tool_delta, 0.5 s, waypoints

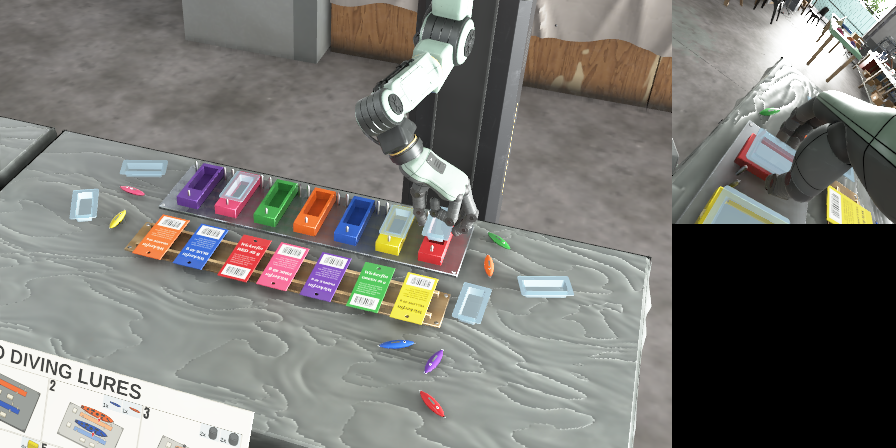R 225 1059 1353, 3 100 -1, 95 -3 -32, 48, tips 19 22 149, 31 88 150, 9 89 150, -13 49 76. Base. Camera 1113, 1 62 78, 100 -2 0

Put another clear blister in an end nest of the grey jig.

R501499514500500501485t501504499i500498500m499498499r500500501
